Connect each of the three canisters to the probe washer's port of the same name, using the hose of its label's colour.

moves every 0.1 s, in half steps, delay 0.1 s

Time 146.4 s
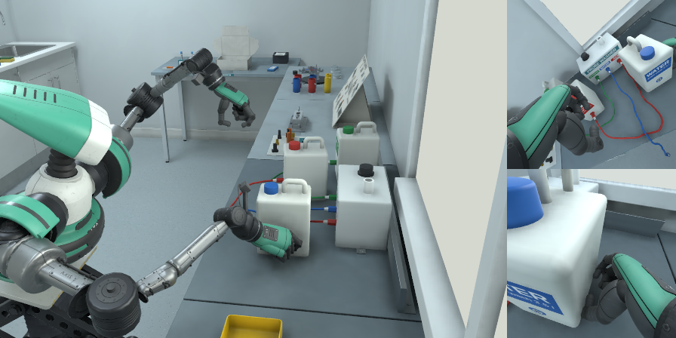C525 R513682519509585552599499483018t515525605i516572609m507544574r491540566l479540559e430654432 L484619585498600503401498515018t517476606i517430608m506457574r490460566l479461559e406612639

R487508547499498502500
R487506547500500500500t509496504i501495500
R489506545i501495500
R489506545499498502500t509495504
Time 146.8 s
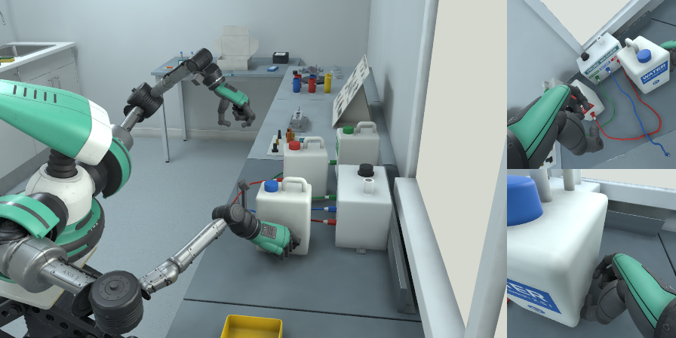C525 R513682522511585552598499482018t517524606i517571609m507544574r491540566l479540559e431654434 L484619585498600503401498515018t517476606i517430608m506457574r490460566l479461559e406612639

R490506544500500503500i501495499
R487506544i501495499
R487506544500500500500
R487506544i501495499
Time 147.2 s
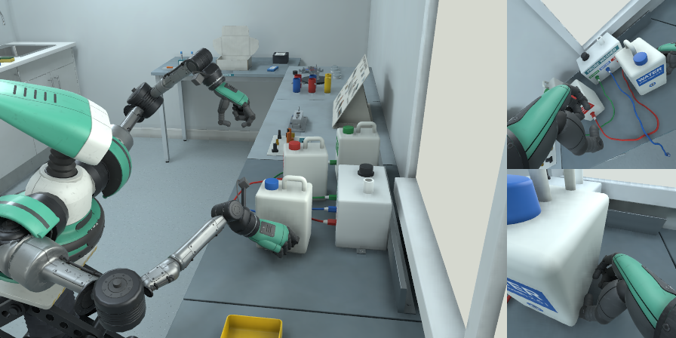C525 R512682524511585552598500479018t518524606i517570608m507544574r491540566l479540559e432654436 L484619585498600503401498515018t517476606i517430608m506457574r490460566l479461559e406612639

R488504542497500500500t507495503
R488504542499500502500
R488504542500500500500t506495502
R488504542500500500500t505495502
